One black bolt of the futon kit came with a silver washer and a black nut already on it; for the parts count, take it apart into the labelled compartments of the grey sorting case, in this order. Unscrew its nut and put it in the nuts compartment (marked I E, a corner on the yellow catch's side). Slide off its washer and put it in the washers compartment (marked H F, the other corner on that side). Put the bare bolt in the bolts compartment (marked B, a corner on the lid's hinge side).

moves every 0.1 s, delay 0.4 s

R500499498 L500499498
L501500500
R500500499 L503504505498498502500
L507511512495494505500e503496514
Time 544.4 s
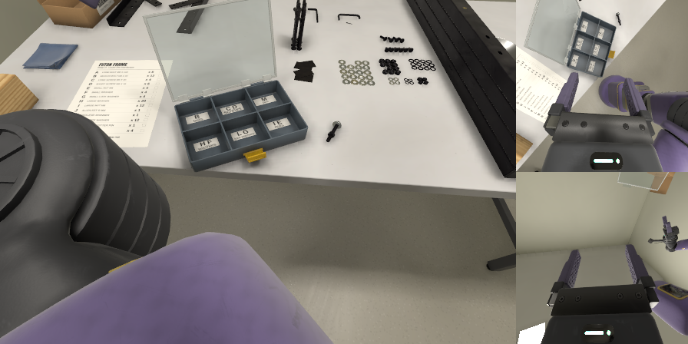C558 R561531264471507595409528470068e564576193 L456529324563573527552487416068e412532273

L513518520492491508500e506497525
L519525527491488511500e509494531
L526532531492484514500e514495538
L532537532494482516500e519496542
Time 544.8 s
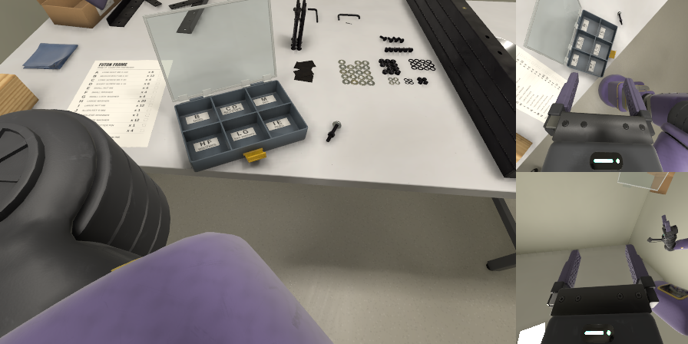C558 R561531264471507595409528470068e564576193 L459532328557578526557485420068e413531275

L538541532498482517500e526497546
L545543529504483516500e533500547
L552543522509486513500e538502544
L559542513513489508500
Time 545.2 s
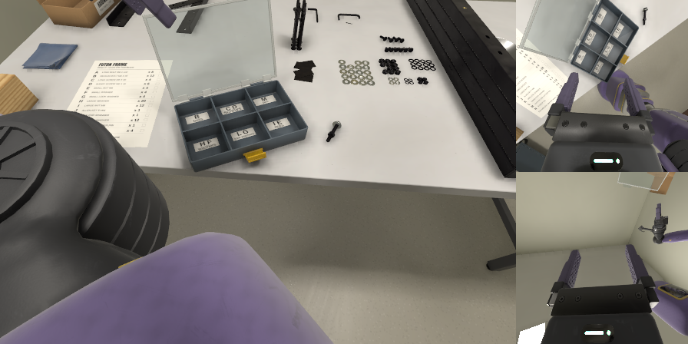C559 R560529266472507596408528471068e562574195 L468544343537590525574488434068e417527294

L563540504515493502500
L565537493516498497500
L565533482514501492500e548514522
L561528474511504488500e543513515
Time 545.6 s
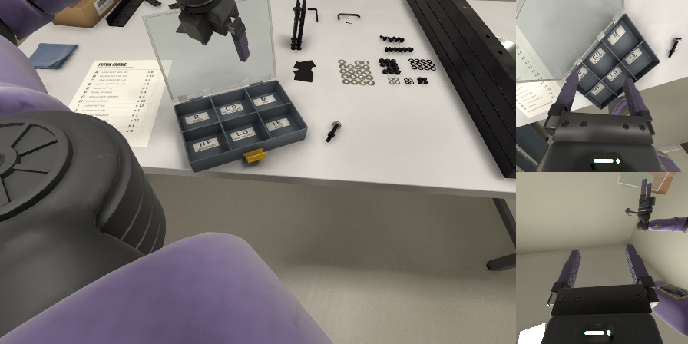C557 R565530263472507596409528471068e567575192 L499567351510590542588512454068e438530310

L553523470508506487500e538513510
L543519469504507488500
L532512473502506490500
L520507481501504493500
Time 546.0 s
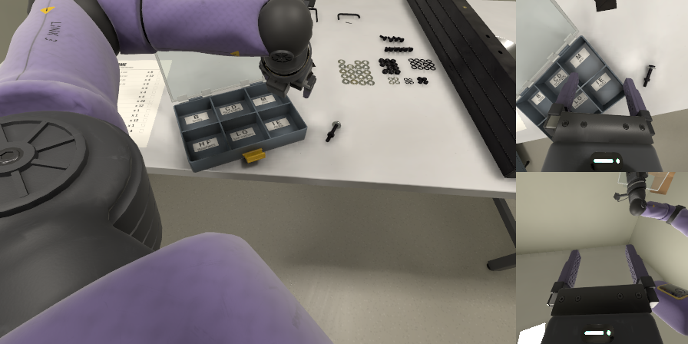C557 R565530263472507596409528471068e567575192 L525581343521579558588510454068e458536320

L509503490500502496500
hold
hold
hold
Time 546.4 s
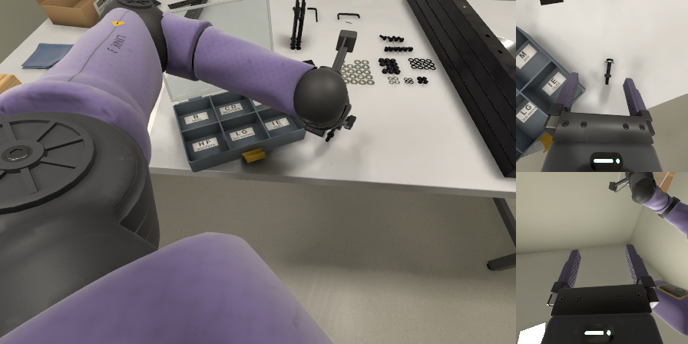C559 R560529265472507596408528471068e562574194 L532585337534574558585501448068e463540324

hold
hold
L499498498
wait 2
L499499499501500500464
hold
